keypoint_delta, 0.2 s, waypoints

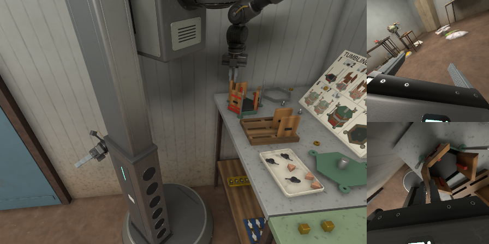R 224 420 959, 0 100 0, 93 0 -38, 11. L -510 675 662, -69 14 -71, -49 63 60, 110. Base. Camera 1422, -3 57 82, 100 5 0

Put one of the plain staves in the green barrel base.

R499516498511501498491501506 L500500500 B500500500
